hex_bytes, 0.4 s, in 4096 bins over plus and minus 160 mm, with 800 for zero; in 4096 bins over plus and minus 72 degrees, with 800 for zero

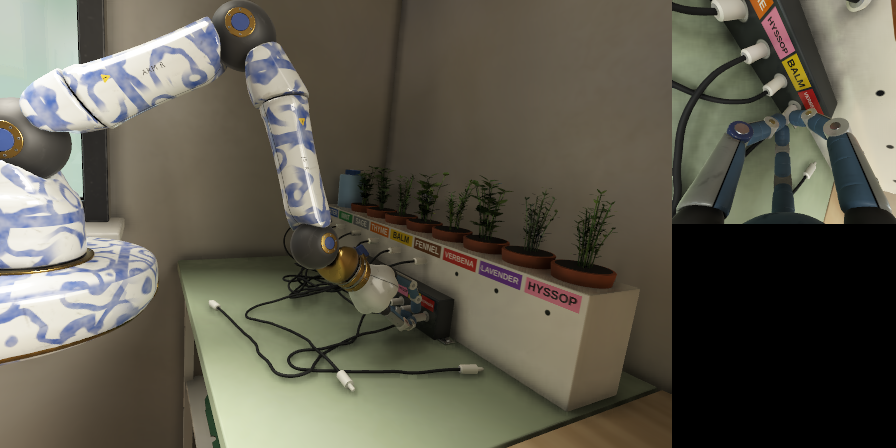R 158 276 675, 72 57 41, 67 -40 -63, 5, tips 0 -6 147, 13 8 146, -10 3 146. Base. Camera 321, 1 17 99, 100 -8 0

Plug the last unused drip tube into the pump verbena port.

83882D857800800800FFF80082080580080080080D7FF8027FB801800
